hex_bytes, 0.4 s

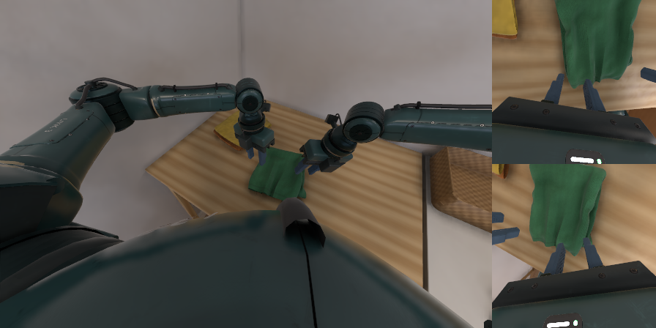R 178 403 285, -23 96 15, 97 21 10, 35. L 34 408 336, 14 99 -5, 72 -13 -68, 38. Base. Head 14 53. Camera 1275, 0 79 61, 100 0 0

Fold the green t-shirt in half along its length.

63D72F8D57AA769B16AA16508828E078482F4F6A7C800800800800800
